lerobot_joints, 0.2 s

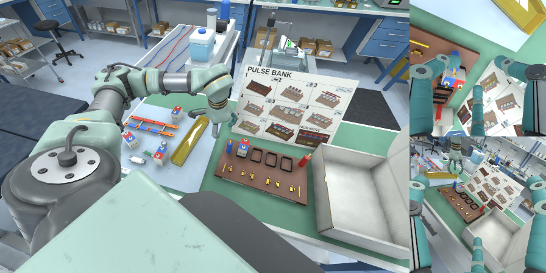R joints -12 32 58 140 -88 99 -143, 279 -276 332, 52 84 -12, 84 -53 -11, 142, tips 0 -82 147, 71 41 147, -71 41 147. L joints 66 56 -69 121 -151 112 103, 467 278 139, 24 3 -97, 20 98 7, 57, tips 0 36 147, 32 -18 147, -32 -18 147. Torso joints 450. Base. Head 39 51. Camera 84 48 630, 49 39 -78, 62 -78 0
{"right_j1.pos": -12.0, "right_j2.pos": 32.3, "right_j3.pos": 58.1, "right_j4.pos": 139.9, "right_j5.pos": -87.5, "right_j6.pos": 99.0, "right_j7.pos": -143.0, "right_grip.pos": 100, "right_thumb_x.pos": 0.0, "right_thumb_y.pos": -81.8, "right_thumb_z.pos": 146.7, "right_index_x.pos": 70.7, "right_index_y.pos": 40.8, "right_index_z.pos": 146.7, "right_middle_x.pos": -70.7, "right_middle_y.pos": 40.8, "right_middle_z.pos": 146.7, "left_j1.pos": 65.8, "left_j2.pos": 55.7, "left_j3.pos": -69.3, "left_j4.pos": 121.2, "left_j5.pos": -150.9, "left_j6.pos": 112.1, "left_j7.pos": 102.6, "left_grip.pos": 40, "left_thumb_x.pos": 0.0, "left_thumb_y.pos": 36.5, "left_thumb_z.pos": 147.0, "left_index_x.pos": 31.8, "left_index_y.pos": -18.2, "left_index_z.pos": 146.8, "left_middle_x.pos": -31.6, "left_middle_y.pos": -18.3, "left_middle_z.pos": 146.6, "t1.pos": 450.4, "forward.pos": 0.0, "left.pos": 0.0, "turn_left.pos": 0.0, "pan.pos": 38.6, "tilt.pos": 51.1}

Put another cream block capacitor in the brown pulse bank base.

{"right_j1.pos": -11.9, "right_j2.pos": 32.3, "right_j3.pos": 57.9, "right_j4.pos": 139.8, "right_j5.pos": -87.6, "right_j6.pos": 98.9, "right_j7.pos": -143.0, "right_grip.pos": 100, "right_thumb_x.pos": 0.0, "right_thumb_y.pos": -81.8, "right_thumb_z.pos": 146.7, "right_index_x.pos": 70.7, "right_index_y.pos": 40.8, "right_index_z.pos": 146.8, "right_middle_x.pos": -70.7, "right_middle_y.pos": 40.8, "right_middle_z.pos": 146.8, "left_j1.pos": 60.6, "left_j2.pos": 68.4, "left_j3.pos": -68.0, "left_j4.pos": 130.8, "left_j5.pos": -157.1, "left_j6.pos": 105.4, "left_j7.pos": 105.3, "left_grip.pos": 40, "left_thumb_x.pos": 0.0, "left_thumb_y.pos": 36.4, "left_thumb_z.pos": 147.1, "left_index_x.pos": 31.9, "left_index_y.pos": -18.1, "left_index_z.pos": 146.9, "left_middle_x.pos": -31.6, "left_middle_y.pos": -18.4, "left_middle_z.pos": 146.5, "t1.pos": 450.4, "forward.pos": 0.0, "left.pos": 0.0, "turn_left.pos": 0.0, "pan.pos": 38.6, "tilt.pos": 51.1}
